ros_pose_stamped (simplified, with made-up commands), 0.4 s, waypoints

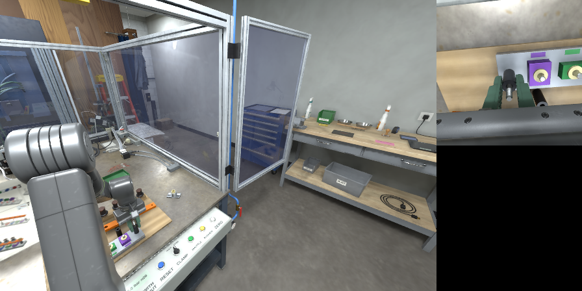R 514 -200 68, 0 0 -100, 0 100 0, 20. Base. Camera -106 -69 707, 61 -67 -42, -74 -67 0
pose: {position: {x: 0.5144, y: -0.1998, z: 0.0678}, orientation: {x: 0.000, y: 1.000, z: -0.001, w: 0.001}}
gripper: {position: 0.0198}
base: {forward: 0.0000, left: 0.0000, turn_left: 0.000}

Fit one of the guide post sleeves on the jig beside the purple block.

pose: {position: {x: 0.5144, y: -0.1998, z: 0.0661}, orientation: {x: 0.000, y: 1.000, z: -0.001, w: 0.002}}
gripper: {position: 0.0348}
base: {forward: 0.0000, left: -0.0001, turn_left: 0.000}
